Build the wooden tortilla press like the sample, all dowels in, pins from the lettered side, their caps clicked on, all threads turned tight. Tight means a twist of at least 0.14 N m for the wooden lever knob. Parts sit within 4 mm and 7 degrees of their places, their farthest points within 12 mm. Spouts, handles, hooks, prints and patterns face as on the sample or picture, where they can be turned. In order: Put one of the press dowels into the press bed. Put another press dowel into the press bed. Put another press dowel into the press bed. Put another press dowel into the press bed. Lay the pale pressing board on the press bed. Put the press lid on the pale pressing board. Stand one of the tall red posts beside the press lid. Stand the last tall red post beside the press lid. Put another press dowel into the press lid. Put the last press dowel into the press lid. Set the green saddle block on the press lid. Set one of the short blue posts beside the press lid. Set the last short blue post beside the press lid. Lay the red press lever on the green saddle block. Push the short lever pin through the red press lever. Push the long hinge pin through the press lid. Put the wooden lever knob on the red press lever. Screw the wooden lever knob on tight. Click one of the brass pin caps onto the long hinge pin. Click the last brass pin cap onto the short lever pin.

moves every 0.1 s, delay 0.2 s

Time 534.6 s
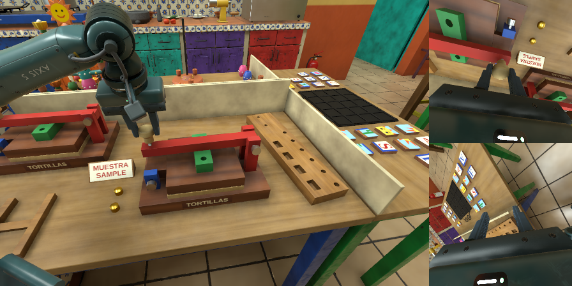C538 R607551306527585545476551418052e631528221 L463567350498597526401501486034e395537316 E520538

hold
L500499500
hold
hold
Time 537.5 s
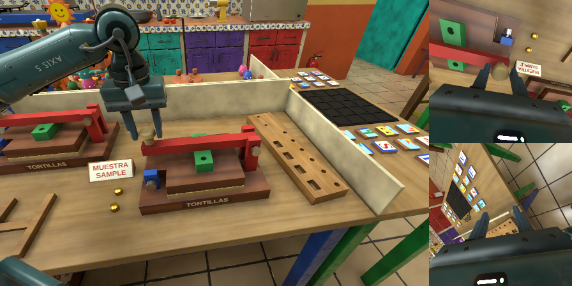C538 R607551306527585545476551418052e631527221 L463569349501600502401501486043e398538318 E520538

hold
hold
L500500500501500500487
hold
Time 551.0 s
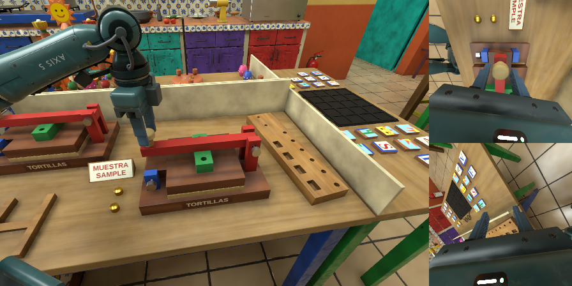C538 R607551306527585545476551418052e631528221 L463570349501600501488500599043e398538318 E520538

L500500500500447500500e499497499
L500500500500448500500
L500500500499447500500
L500500500499447500500
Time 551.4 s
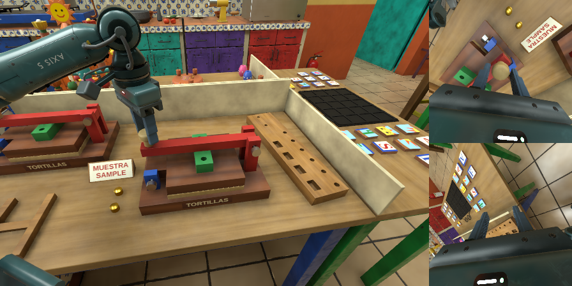C538 R607551306527585545476551418052e631528221 L463570349501600501420500560043e397537318 E520538

L500500500500447500500e499497499
L500500500500447500500
L500500500499447499500
L500500500499448499500
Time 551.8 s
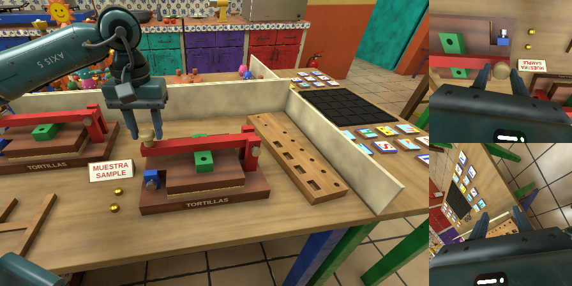C538 R607551306527585545476551418052e631528221 L463570349501600501401501484043e397536318 E520538

L500500500499447500500
L500500500500447500500e500495499
L500500500500447500500
L500499500499450500500
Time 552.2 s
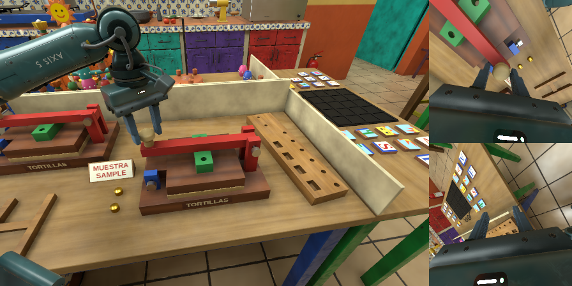C538 R607551306527585545476551418052e631528221 L463570349501600500443501418043e397536317 E520538

L500500500499470500500
L500500500500489500500
hold
hold
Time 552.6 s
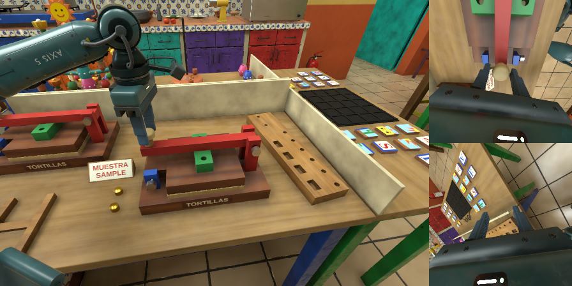C538 R607551306527585545476551418052e631527221 L463570349501600500497500400043e397535317 E520538

L500500500500501500487
hold
hold
hold
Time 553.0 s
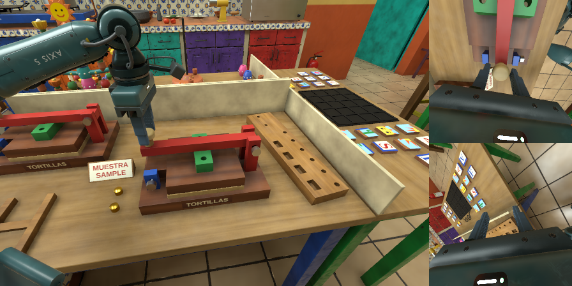C538 R607551306527585545476551418052e631527221 L463570349501600500497500400035e397535317 E520538

L500500500500504500500
L500500500500522500500
L500500500500542500500
L500500500501551500500
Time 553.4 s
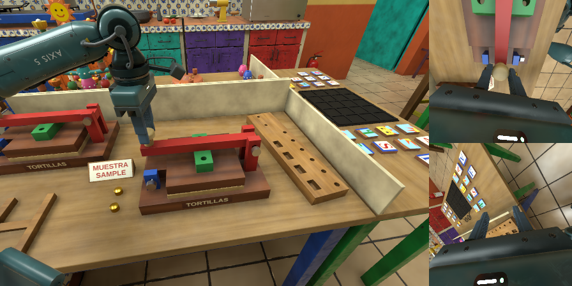C538 R607551306527585545476551418052e631527221 L463570349501600500483500401034e397535317 E520538

L500500500501553500500e500500500
L500500500501553500500
L500500501501553500500
L500500500501553500500
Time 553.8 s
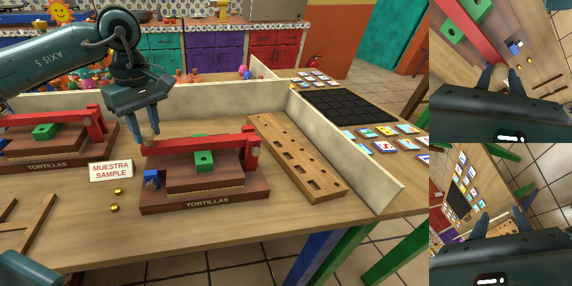C538 R607551306527585545476551418052e631528221 L463570349501600500418501442034e397536317 E520538

L500500500501553500500
L500500500500553500500e500500500
L500500500500553500500
L501500500501553500500
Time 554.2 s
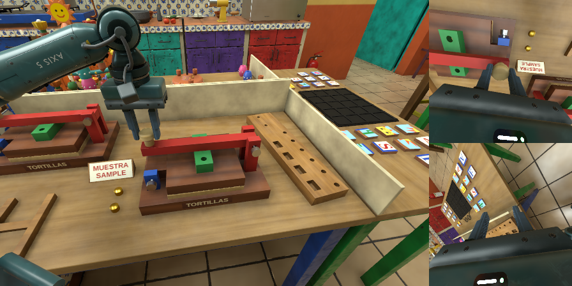C538 R607551306527585545476551418052e631528221 L463570349501600500400501509034e397537318 E520538

L501500500501553500500
L500500500500553500500
L500500500500553500500e499498499
L500500500501554500500
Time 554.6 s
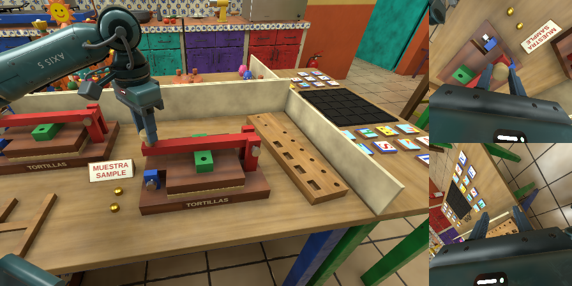C538 R607551306527585545476551418052e631528221 L463570349501600500446500584034e398538318 E520538

L500500500501554500500
L500500500500553500500
L500500500500553500500
L500500500500553500500
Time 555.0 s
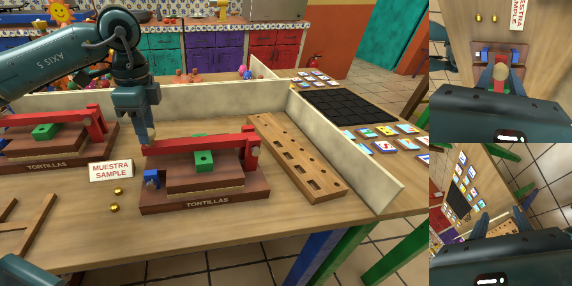C538 R607551306527585545476551418052e631528221 L463570349501600501514499599034e398537318 E520538

L500500500501552500500
L500500500501553500500
L500500500501553500500e499499499
L500500500500553500500
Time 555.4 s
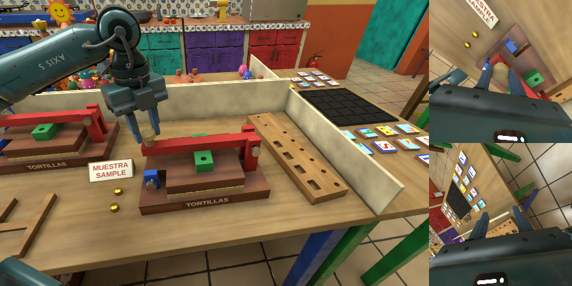C538 R607551306527585545476551418052e631527221 L463570349501600500587499550034e398539318 E520538

L500499500500553500500
L500499500501553500500
L500500500501553499500
L500500500500553500500
